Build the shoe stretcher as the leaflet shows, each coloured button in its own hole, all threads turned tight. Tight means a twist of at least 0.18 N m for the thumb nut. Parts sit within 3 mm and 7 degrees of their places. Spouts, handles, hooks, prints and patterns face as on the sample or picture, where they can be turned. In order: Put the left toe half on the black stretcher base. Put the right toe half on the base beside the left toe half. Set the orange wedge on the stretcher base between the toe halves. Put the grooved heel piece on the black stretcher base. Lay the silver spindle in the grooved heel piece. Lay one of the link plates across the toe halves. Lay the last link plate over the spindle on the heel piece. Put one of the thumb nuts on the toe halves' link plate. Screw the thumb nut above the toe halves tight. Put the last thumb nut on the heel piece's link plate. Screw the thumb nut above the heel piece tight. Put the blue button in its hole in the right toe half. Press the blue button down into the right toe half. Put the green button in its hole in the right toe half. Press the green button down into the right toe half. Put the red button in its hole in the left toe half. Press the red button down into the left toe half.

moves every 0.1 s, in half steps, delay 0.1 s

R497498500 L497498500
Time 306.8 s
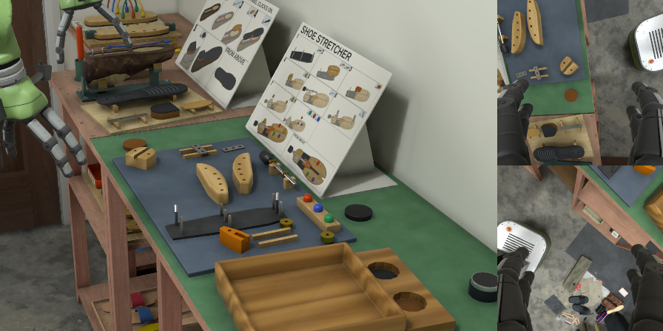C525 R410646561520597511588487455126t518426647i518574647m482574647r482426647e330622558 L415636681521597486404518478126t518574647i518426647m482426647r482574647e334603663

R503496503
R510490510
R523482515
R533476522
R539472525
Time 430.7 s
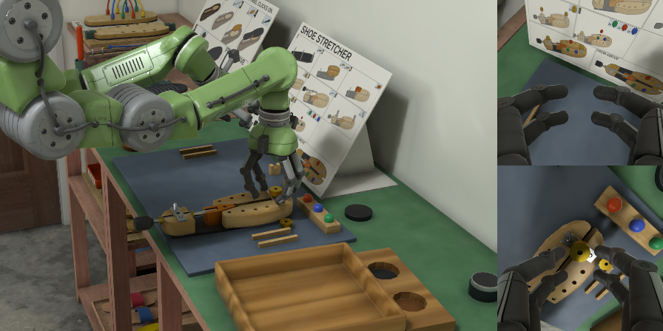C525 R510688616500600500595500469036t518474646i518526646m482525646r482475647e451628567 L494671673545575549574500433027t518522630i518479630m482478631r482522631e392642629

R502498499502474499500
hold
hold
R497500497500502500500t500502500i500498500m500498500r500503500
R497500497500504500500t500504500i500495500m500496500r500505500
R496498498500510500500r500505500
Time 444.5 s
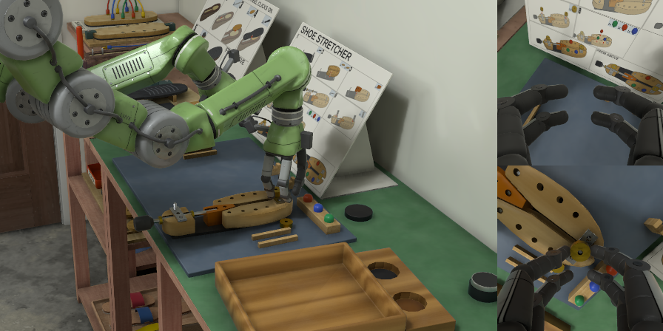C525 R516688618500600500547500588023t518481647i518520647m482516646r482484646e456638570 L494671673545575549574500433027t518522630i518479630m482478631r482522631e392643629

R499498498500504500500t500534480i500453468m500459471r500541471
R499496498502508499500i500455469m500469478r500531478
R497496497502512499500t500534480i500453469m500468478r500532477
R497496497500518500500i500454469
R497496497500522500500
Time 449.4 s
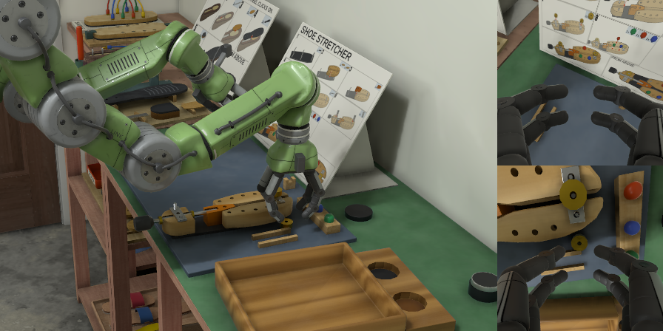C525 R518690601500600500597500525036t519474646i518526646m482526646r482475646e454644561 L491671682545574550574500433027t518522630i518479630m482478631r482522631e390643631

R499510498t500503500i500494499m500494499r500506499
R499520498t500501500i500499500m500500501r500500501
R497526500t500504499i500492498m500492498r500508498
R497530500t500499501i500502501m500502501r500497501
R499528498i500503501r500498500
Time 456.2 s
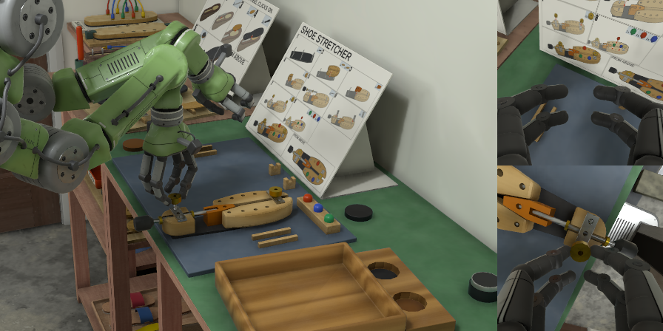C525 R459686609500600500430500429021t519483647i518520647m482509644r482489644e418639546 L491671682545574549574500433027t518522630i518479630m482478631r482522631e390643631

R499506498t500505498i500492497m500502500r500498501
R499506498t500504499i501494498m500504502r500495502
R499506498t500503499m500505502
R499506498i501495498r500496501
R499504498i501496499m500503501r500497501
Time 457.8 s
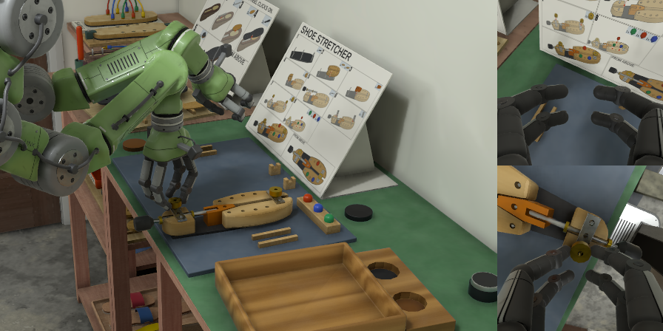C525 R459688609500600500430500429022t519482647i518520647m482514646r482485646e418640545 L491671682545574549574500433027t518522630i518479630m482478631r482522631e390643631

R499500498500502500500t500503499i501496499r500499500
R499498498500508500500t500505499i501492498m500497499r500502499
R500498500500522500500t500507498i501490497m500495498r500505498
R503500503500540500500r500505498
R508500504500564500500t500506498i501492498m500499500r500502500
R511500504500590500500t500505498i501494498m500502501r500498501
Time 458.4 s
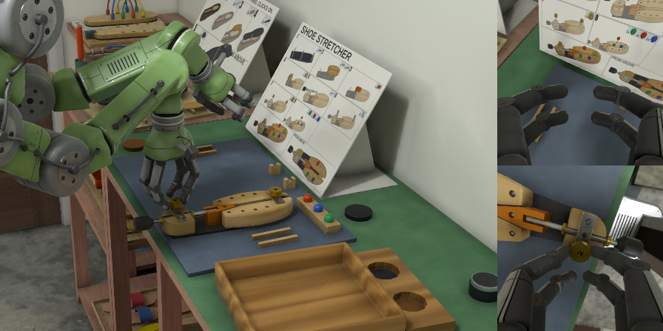C525 R460688609500600500416500446021t519482647i518519647m482510644r482489644e419641547 L491671682545574549574500433027t518522630i518479630m482478631r482522631e390643631

R514500501500606500500t500504499i501495499m500503502r500496502
R516500500500612500500i501496499m500504501
R515498496500614500500t500503499r500497501
R515498493500612500500i501497499r500498500
R512500490500612500500m500502500r500498500
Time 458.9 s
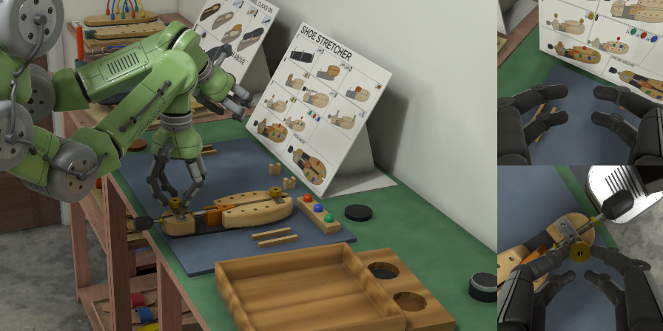C525 R464688610500600500409500541022t519481647i518520647m482514646r482485646e421646549 L491671682545574549574500433027t518522630i518479630m482478631r482522631e390643631

R510500487500612500500
R509500485500612500500t500505498i501494498m500498499r500502499
R505500483500612500500t500508497i501489497m500493498r500507498e499510496
R502498483499612498500t500510497i500486496m500490497r500510497e495502491
R498498481499612498500t500512496i500485495m500490496r500510496e492500491
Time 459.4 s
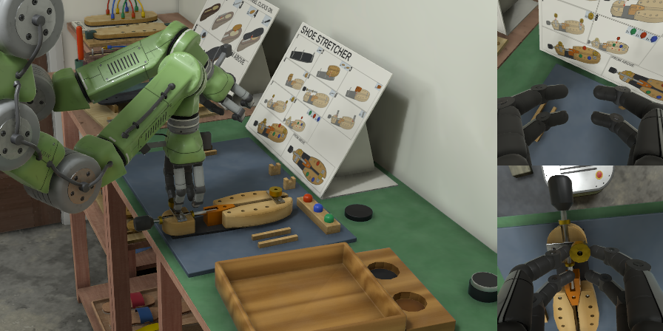C525 R467688606500600500488500599021t519482647i518519647m482511644r482487645e421649548 L491670682545574549574500433027t518522630i518479630m482478631r482522631e390643631

R495500484500612500500t500511496i500487495m500495498r500505498e491502489
R490500485500612500500t500508497i500490496m500501500r500499500e491502489
R489498486500612500500t500506498i500493498m500504502r500496502
R486500489500612500500t500505498i500494498m500505502r500495502
R489500493500588500500t500504499i500495499m500505502r500494502
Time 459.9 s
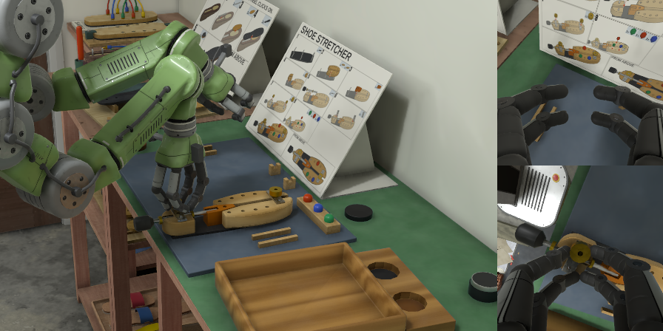C525 R465688602500600500579500561021t518482647i518519647m482508644r482490644e419651545 L491670682545574550574500433027t518522630i518479630m482478631r482522631e390643631

R493498498500544500500i500496499m500505502
Rt500504499i500497499r500496501
Re495482494
Re495482494
R499500498i500496499
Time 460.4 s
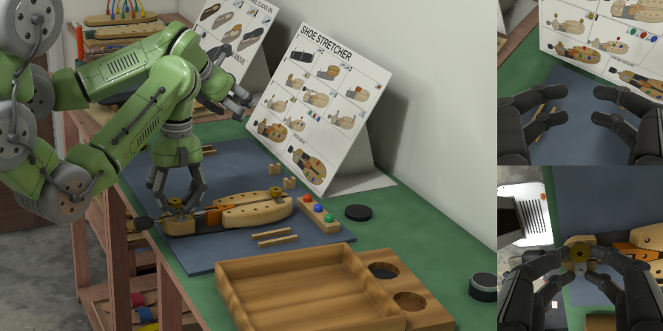C525 R464688601500600500593500536022t518481647i518519647m482513646r482485646e419651545 L491670682545574550574500433027t518522630i518479630m482478631r482522631e390643631

Rt500505498i500495498m500499499r500501499
Rt500503499i500497499m500499500r500501500
R500500500500496500500t500499500i500500501m500500501r500500501
R501500502500484500500i500501500m500502500r500498500
R504500502500466500500t500498500i500502500m500503500r500497500
R507500505502438499500t500498500i500503500m500503500r500497500
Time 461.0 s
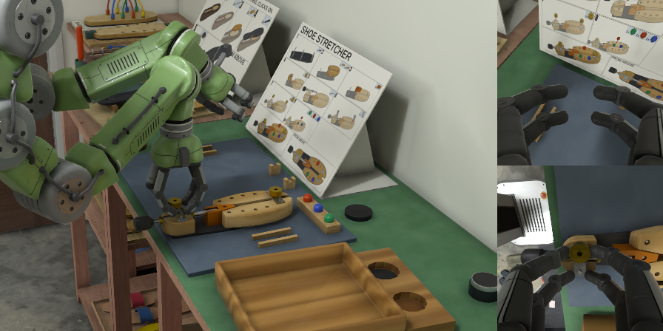C525 R464688602500600500590500543024t518480647i518520647m482514646r482484646e419650545 L491670682545574550574500433027t518522630i518479630m482478631r482522631e390643631

R509498508502408499500t500497500i500504500m500504500r500496500
R509498511500390500500t500494500i500506500m500509501r500493501
R509498514500384500500t500496500i500504500m500509501r500494501
R504500517500382500500r500497500
R500500518502382499500t500500499m500504500r500498500
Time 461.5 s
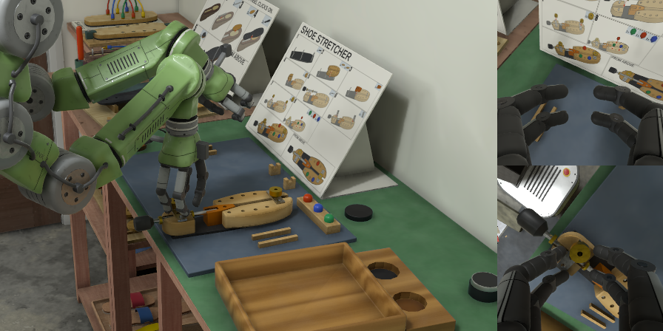C525 R467688605500600500522500598036t518474647i518526647m482523647r482476647e421646547 L491670682545574550574500433027t518522630i518479630m482478631r482522631e390643631

R495498517502384499500
R491498515500384500500
R487498513500382500500
R485498510502382499500
R485498507502382499500
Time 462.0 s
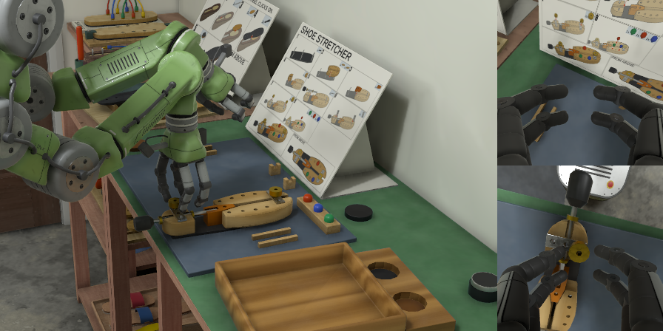C525 R465688609500600500424500564036t518474646i518526647m482525647r482474647e421642548 L491670682545574550574500433027t518522630i518479630m482478631r482522631e390643631

R483498504500384500500
R480500501500384500500
R482500497500382500500
R482498494500382500500
R482498491500384500500
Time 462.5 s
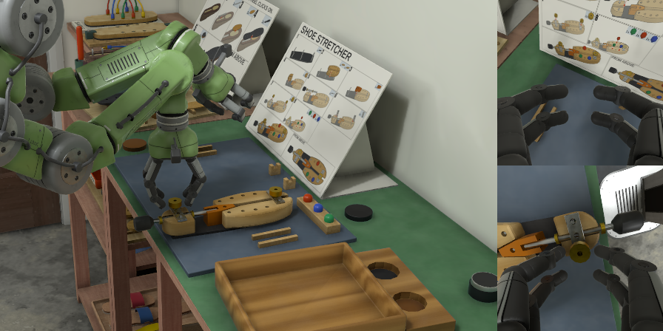C525 R461688610500600500407500462036t518474646i518526647m482525647r482474647e419638546 L491671682545574549574500433027t518522630i518479630m482478631r482522631e390643631

R486500486500384500500
R489500483500384500500
R492500481500382500500
R495498481500382500500
R500498482500382500500e493498488
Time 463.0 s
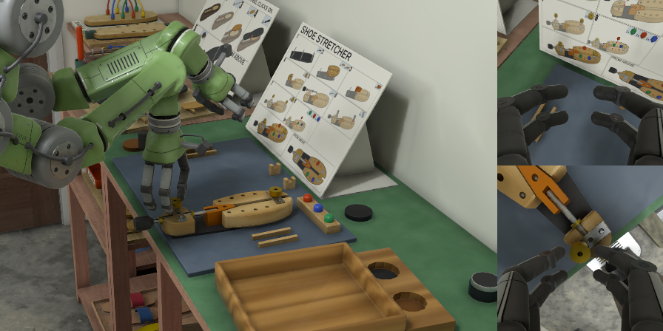C525 R458688606500600500490500401036t518474646i518526647m482525647r482474647e416634542 L491671682545574549574500433027t518522630i518479630m482478631r482522631e390643631

R503500482500382500500e495504491
R507500484500384500500e498504494
R510498487500384500500e500502497
R511500488500382500500e502498499
R514498491500382500500
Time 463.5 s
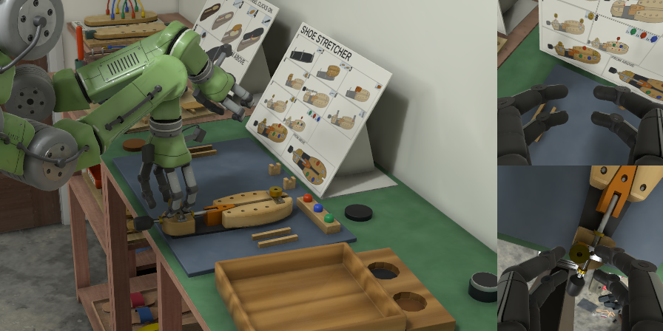C525 R460688602500600500583500444036t518474646i518526647m482525647r482474647e415634540 L491671682545574550574500433027t518522630i518479630m482478631r482522631e390643631

R513498494500408500500e504494505
R506500498500454500500
hold
hold
R499500498500500500500
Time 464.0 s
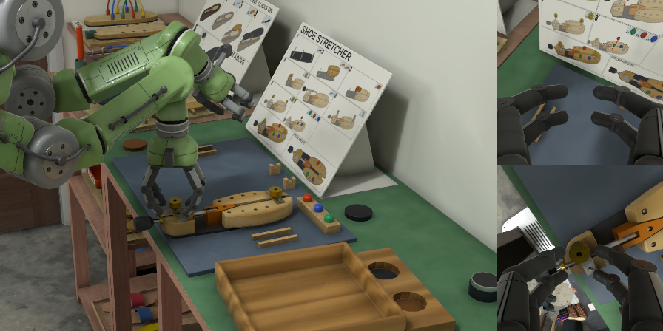C525 R462688601500600500600500494036t518474646i518526647m482525647r482474647e415634540 L491671682545574550574500433027t518522630i518479630m482478631r482522631e390644631

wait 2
R496498498500502500500t500504500i500494500m500495500r500505500
R496498498500504500500
R496498498500510500500t500504500m500495500r500505500
R496498498500516500500t500504500i500495499m500495500r500505500
R493498501500532500500t500504500i500496500m500496500r500504500
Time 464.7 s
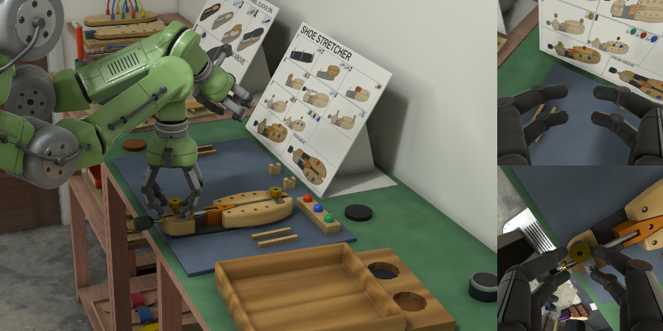C525 R462688601500600500599500488026t518478646i518521647m482521647r482479647e415634540 L491671682545574550574500433027t518522630i518479630m482478631r482522631e390644631

R490500500500550500500t500501500i500497499m500498499r500502499
R485500504500578500500t500504499i500492498m500491497r500506498
R485500507500602500500t500506498i500489496m500489496r500509497
R486500511500614500500t500507497i500487495m500490496r500509496
R487500513500616500500t500509497i500485495m500490497r500510497
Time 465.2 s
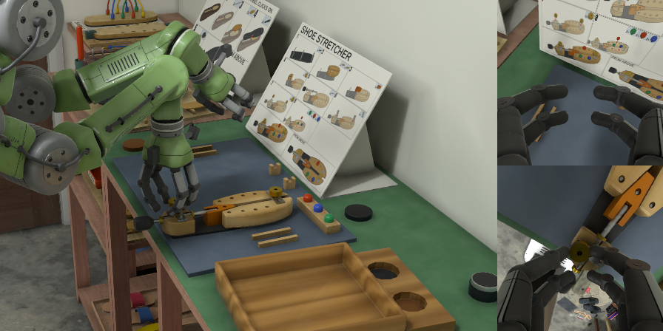C525 R459688602500600500571500429022t518480646i518518647m482513644r482487644e415638540 L491670682545574550574500433027t518522630i518479630m482478631r482522631e390644631

R490498516500616500500t500511497i500484495m500493498r500507498
R495498517500616500500m500495499r500505499
R498500517500616500500i500484494
R503500516500618500500t500509496i500485494m500498499r500502499
R507498515500616500500t500507498i500488496m500501501r500499501
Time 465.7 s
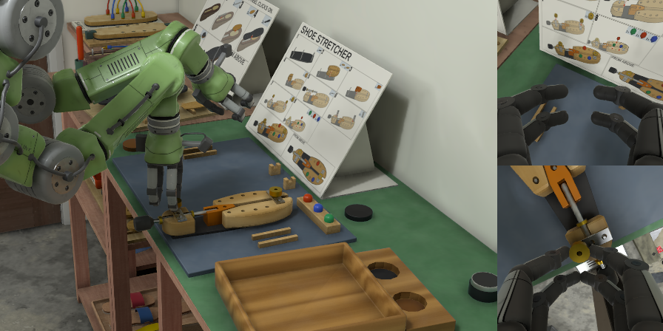C525 R458688607500600500472500404021t518481647i518518647m482507643r482493643e417643544 L491670682545574550574500433027t518522630i518479630m482478631r482522631e390644631

R510500512500616500500t500505498i500491497m500504501r500496501
R513500510500616500500i500492497
R513500507500616500500t500505498m500504501r500496501
R515500503500616500500t500506498i500490497m500500501r500499500
R516498500500616500500t500510497i500485495m500494498r500505498
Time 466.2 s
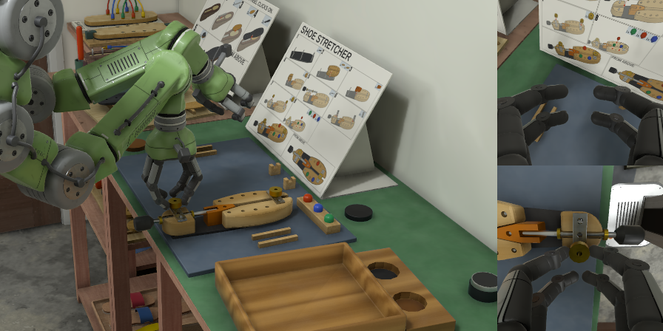C525 R461688610500600500402500479022t518480646i518518647m482511644r482489644e421648549 L491671682545574549574500433027t518522630i518479630m482478631r482522631e390644631

R516498495500616500500t501511496i500484494m500493497r500507497e508502506
R516500492500616500500t501512496i500483494m500493497r500507497e505498503
R514500489500616500500t500511496m500497499r500504499e504500499
R511498486500616500500t500510497i500485495r500502500e502502496
R506498482500616500500t500509497m500499500e499500493
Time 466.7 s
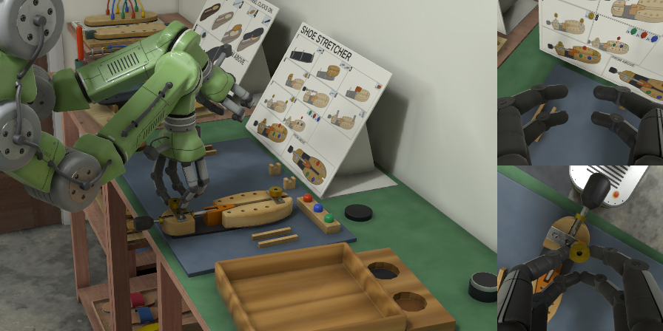C525 R466688608500600500435500576021t518481646i518518647m482506643r482493642e422649549 L491671682545574549574500433027t518522630i518479630m482478631r482522631e390643631

R503500482499616498500t500508497i500487495m500500501r500500501e496500493
R500500482500616500500t500506498i500489497m500502501r500498501e495500491
R496498480500616500500t500505498i500491497m500504501r500496501e493500488
R492500481500616500500t500504499i500493498m500505501r500495501e491500486
R489500483500616500500t500503499i500494498m500505501r500495501e490500488
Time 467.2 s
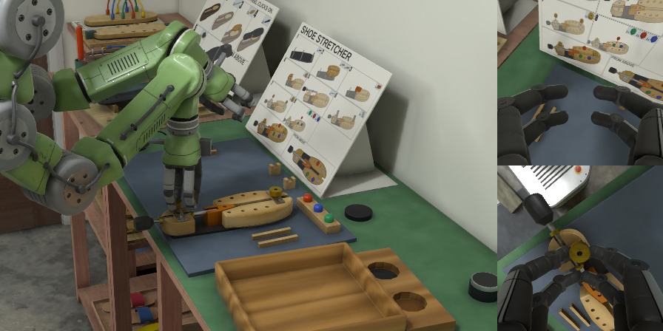C525 R467688604500600500536500593022t518481646i518519647m482509644r482491644e420649546 L491670682545574549574500433027t518522630i518479630m482478631r482522631e390643631

R486500486500616500500t500504499i500491498m500502501r500498501e491502489
R486500489500608500500t500507498i500487496m500496499r500504499
R489500493500570500500t500510497i500483494m500491497r500509497
hold
R499500498500504500500t500507497i500486495m500498499r500502499
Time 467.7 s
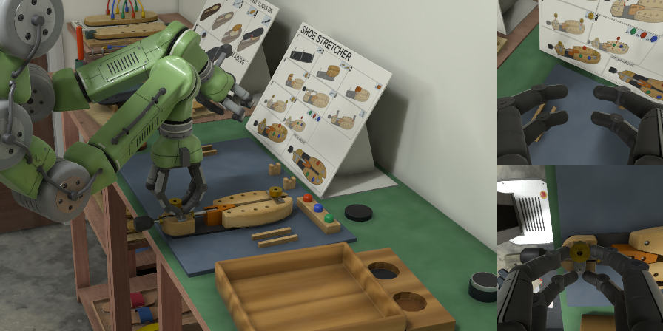C525 R464688601500600500593500537021t518481647i518519647m482509644r482491644e418650544 L491671682545574549574500433027t518522630i518479630m482478631r482522631e390643631

R499500498t500504499i500492498m500505502r500495502
Rt500503499m500506502r500494502
Rt500503499i500494498m500503501r500497501
R499500498500496500500t500501499i500498499m500499499r500501499
R499500498500490500500t500500499i500500499m500496499r500504499
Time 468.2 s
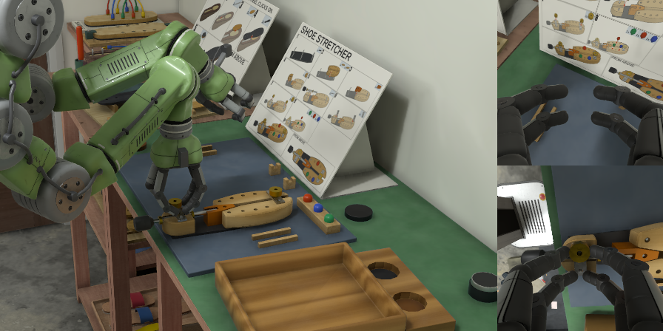C525 R464688601500600500594500535022t518481647i518519647m482511645r482489645e418650544 L491671682545574549574500433027t518522630i518479630m482478631r482522631e390643631

R500498500500474500500t500499500i500501500m500498499r500502499
R504498502500454500500t500498500i500501500m500500499r500500499
R508498506500424500500t500497500i500502500m500502500r500498500
R509500511500398500500t500494500i500505500m500509501r500491501
R509500514500384500500i500506499m500514502r500487502
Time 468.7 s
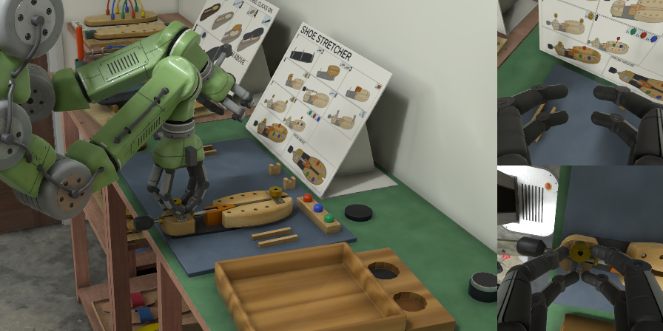C525 R466688602500600500569500573028t518478646i518522647m482510643r482490643e420648545 L491670682545574550574500433027t518522630i518479630m482478631r482522631e390643631

R505498516500382500500t500497500i500504499m500513502r500487502
R501498517500382500500m500510502r500490502
R497498515502384499500
R494498515502384499500m500503501
R491498515500382500500
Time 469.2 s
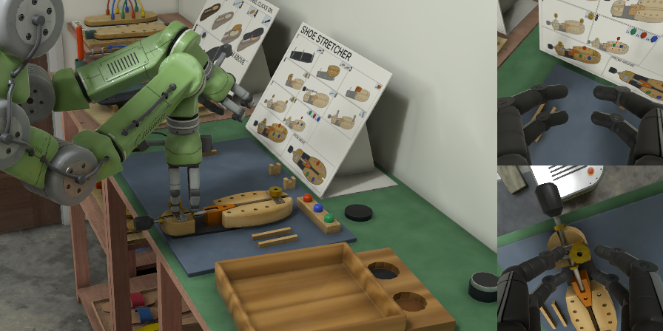C525 R467688607500600500468500595036t518474646i518526646m482524646r482475646e421643548 L491671682545574549574500433027t518522630i518479630m482478631r482522631e390643631

R487500513500382500500
R484500508500382500500
R482500507502382499500m500501500
R481498502502384499500
R480498498500384500500
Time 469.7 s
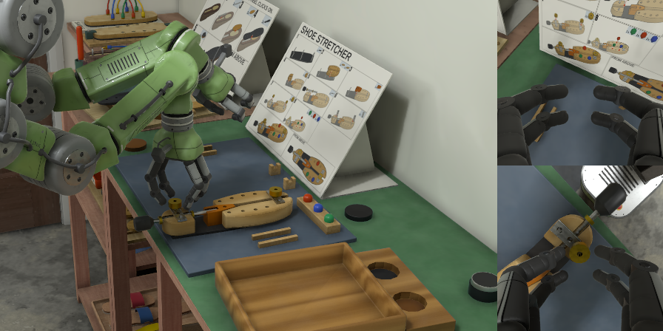C525 R464688610500600500404500526036t518474646i518526646m482525646r482475646e420640548 L491671682545574549574500433027t518522630i518479630m482478631r482522631e390643631

R481498495500384500500
R482500491500382500500
R484500487500382500500
R487500485500384500500
R490498485500384500500
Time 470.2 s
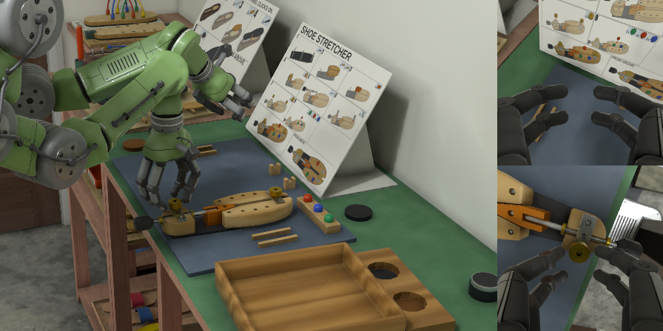C525 R459688608500600500440500420036t518474646i518526646m482526646r482475646e417635543 L491671682545574549574500433027t518522630i518479630m482478631r482522631e390643631

R493498482500382500500e491492486
R498498481500382500500e493502488
R502500480500384500500e494504489
R506500482500382500500e496500493
R509498485500382500500e499502496
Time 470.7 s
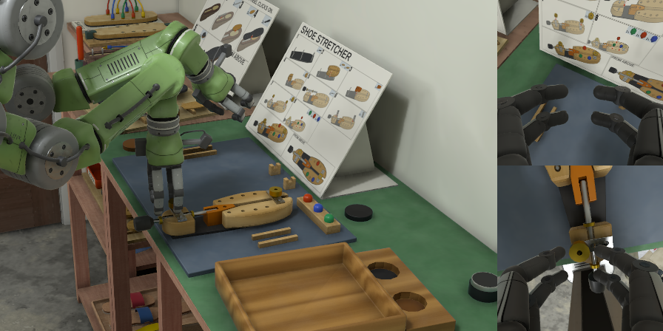C525 R458688603500600500542500409036t518474646i518526646m482526646r482475646e415634540 L491670682545574550574500433027t518522630i518479630m482478631r482522631e390643631

R511500488500382500500e500496497
R514500489500382500500e503498500
R515498493500390500500
R507500496500432500500
R502498499500474500500
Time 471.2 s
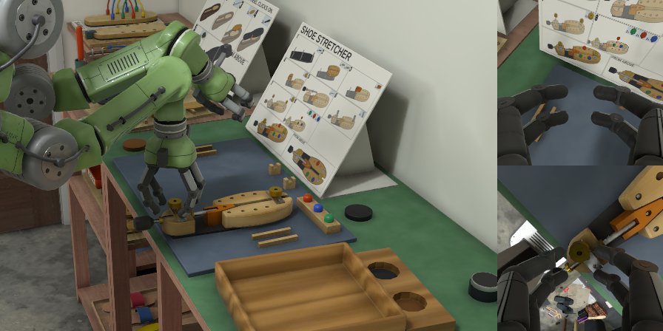C525 R462688601500600500599500489036t518474646i518526646m482526646r482475646e415633540 L491671682545574549574500433027t518522630i518479630m482478631r482522631e390643631

hold
hold
R499500498500504500500t500502500i500498500m500498500r500502500
R500500500500506500500t500504500i500496500m500495500r500504500
R498498501500508500500t500504500
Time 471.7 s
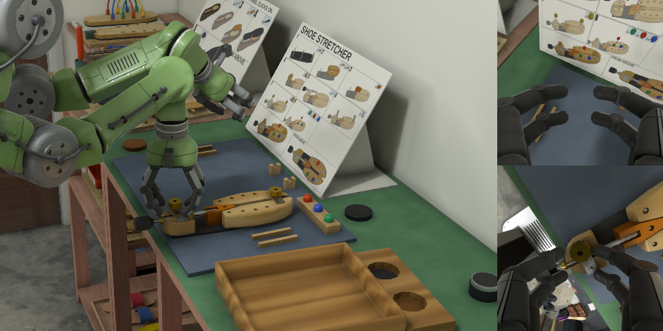C525 R462688601500600500600500492034t518475646i518526646m482525646r482476646e415633540 L491670682545574550574500433027t518522630i518479630m482478631r482522631e390643631

R496498498500514500500t500504500i500496500m500495500r500504500
R493500498502532499500t500504500i500496500m500495500r500504500
R490500500500552500500t500504500i500496500r500504500
R485500504500580500500t500499500i500496500m500499500
R485500510500602500500t500502499i500498499m500496498r500502499
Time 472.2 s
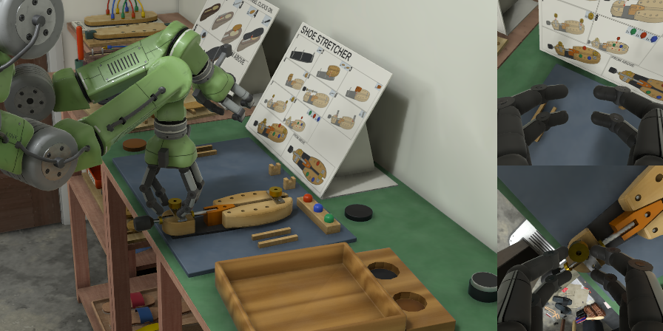C525 R461688601500600500593500462024t518480647i518520646m482519647r482482646e415635540 L491670682545574550574500433027t518522630i518479630m482478631r482522631e390643631

R486500511500614500500t500506498i500492498m500492497r500507498
R487500513500616500500t500510496i500487495m500486495r500512495
R491498515500616500500r500511496
R495498517500616500500t501510497i500486495m500491497r500509497
R498498517500616500500
